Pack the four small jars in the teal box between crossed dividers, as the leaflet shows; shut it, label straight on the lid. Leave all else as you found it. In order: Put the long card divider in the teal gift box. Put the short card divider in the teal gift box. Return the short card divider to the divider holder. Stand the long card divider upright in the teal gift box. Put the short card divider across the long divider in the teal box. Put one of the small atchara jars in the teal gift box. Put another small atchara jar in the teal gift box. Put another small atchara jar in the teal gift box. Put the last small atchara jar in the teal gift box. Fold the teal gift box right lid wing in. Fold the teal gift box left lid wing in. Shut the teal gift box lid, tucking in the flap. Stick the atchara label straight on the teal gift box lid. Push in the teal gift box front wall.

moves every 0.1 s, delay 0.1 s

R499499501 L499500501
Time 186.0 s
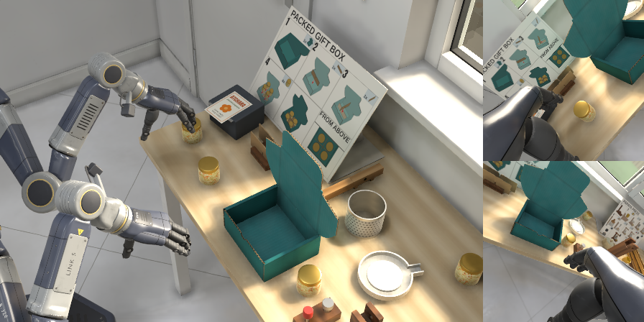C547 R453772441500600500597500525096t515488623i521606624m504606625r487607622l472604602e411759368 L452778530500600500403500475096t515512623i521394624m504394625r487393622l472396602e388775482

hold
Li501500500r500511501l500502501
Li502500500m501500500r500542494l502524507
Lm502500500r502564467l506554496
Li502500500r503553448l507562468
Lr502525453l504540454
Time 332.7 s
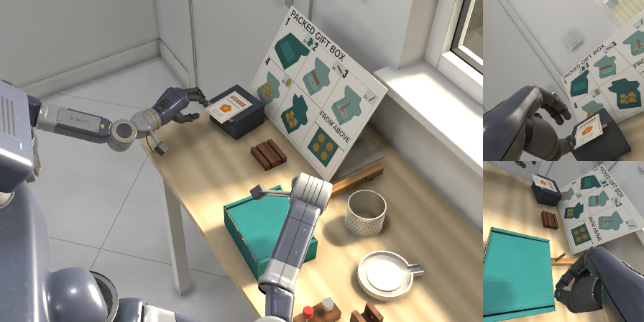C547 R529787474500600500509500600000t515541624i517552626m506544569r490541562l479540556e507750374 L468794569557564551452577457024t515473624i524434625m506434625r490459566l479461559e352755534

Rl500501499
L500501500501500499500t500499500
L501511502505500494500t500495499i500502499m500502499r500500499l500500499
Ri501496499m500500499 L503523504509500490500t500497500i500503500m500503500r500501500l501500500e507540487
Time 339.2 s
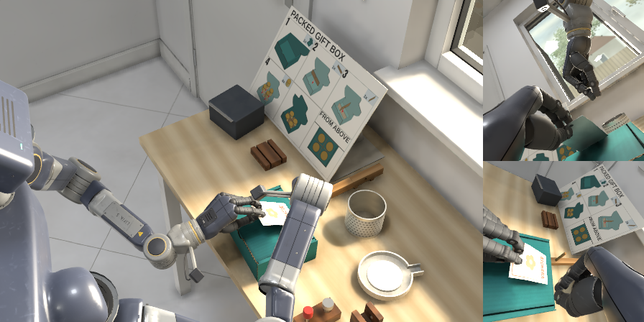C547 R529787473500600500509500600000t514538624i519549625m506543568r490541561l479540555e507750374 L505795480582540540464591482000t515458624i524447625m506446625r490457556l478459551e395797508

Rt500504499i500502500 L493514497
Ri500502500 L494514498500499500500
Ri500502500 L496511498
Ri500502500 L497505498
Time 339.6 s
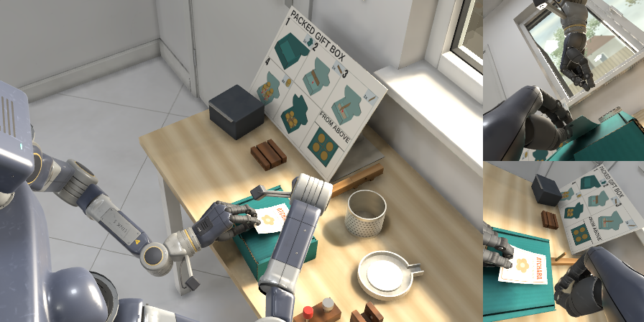C547 R529787473500600500509500600000t514538624i519549625m506543568r490541561l479540555e507750374 L503802479582540540464591482000t515458624i524447625m506446625r490457556l478459551e393798507

Ri500502500
Ri500502500
Ri500502500 L499499500
R495507508i500502500
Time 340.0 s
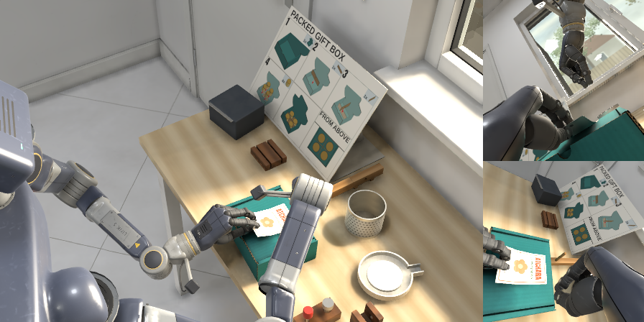C547 R529787473500600500509500600000t514538624i519549625m506543568r490541561l479540555e507750374 L502803478582540540464591482000t515458624i524447625m506446625r490457556l478459551e393798507

R489522523i500502500
R485533532i500502500
R485534532500499500500i500502500
R488530523i500502500
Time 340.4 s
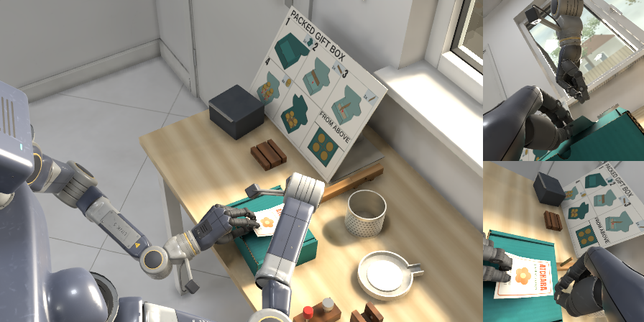C547 R524797483500600500509500600000t514538624i519549625m506543568r490541561l479540555e505755384 L502803479582541540464591482000t515458624i524447625m506446625r490457556l478459551e393798507

R494524511i500502500e497507511
R498515503i500502500e498505504
R499506500i500502500
R492500496t501508497i501498498
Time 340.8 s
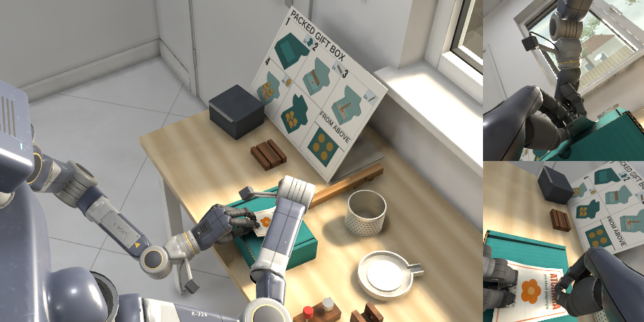C547 R522805488500600500509500600000t514538624i519549625m506543568r490541561l479540555e504757387 L502803479582540540464591482000t515458624i524447625m506446625r490457556l478459551e393798507

R481492491t501511496i501494497m500501498r500501498l500500498 Lt501492497m500503499
R476489489t501507497i500498498m500500497r500500497l500501498
R479496490t501503499i499503500m500500497r500500497 L500499500
R486506493t501502499i499504500m500500499r500500499e500502493 L501499500
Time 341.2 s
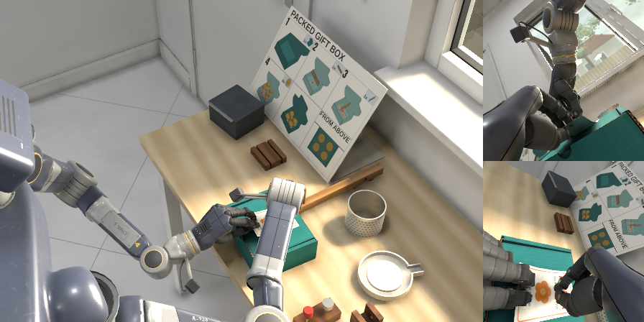C547 R516803485500600500508500600000t513539623i520547624m506544567r490542559l478541554e505758382 L502803479582541540464591482000t515458624i524447625m506446625r490457556l478459551e393798507

R493512496i500504500m500500501r500500501l501499501 L502500501
R497510498i500503500m500500502
R497506499t501504498i501501499m500500502r500500502 L500498500
Rt502510497i501496497m500500501r499500500
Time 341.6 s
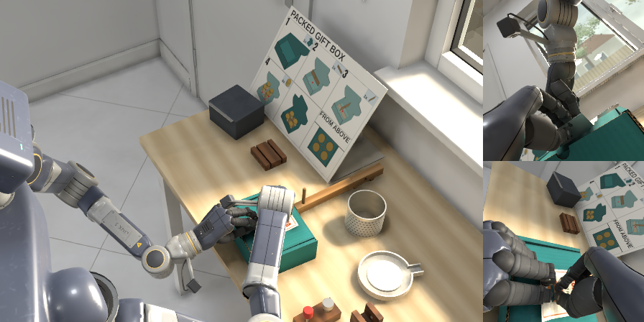C547 R513806484500600501509499600000t514538623i519549625m506544566r490542559l479540554e504759380 L503804479582541540464591482000t515459624i524447625m506446626r490457556l478459551e393799507

Rt502512497i501493497m500501498r499501498l500501498
Ri500493496
Rt502511498i499492497m500500497r500501497 Lt500496498i499503499m500502499
Rm500500498r500501498l500501498 L499498499t500501500i500501500m500501500
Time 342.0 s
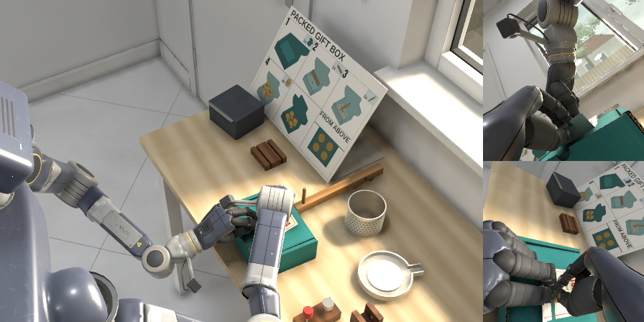C547 R513806484500600501509499600000t513541623i520549625m506545566r490542558l478541553e504759380 L503803479582541540464591482000t515459624i524447625m506446626r490457556l478459551e394798507

Ri500491496m500500498 L499497500t500501500i500498500m500498500
R500505499t504510497 L499496500t500502500i500496500m500496500
R500505499t504510497 L499497500t500502500i500495500m500495500
Ri500490496 L499497500t500507499i500492500m500492500r500501502l500501502
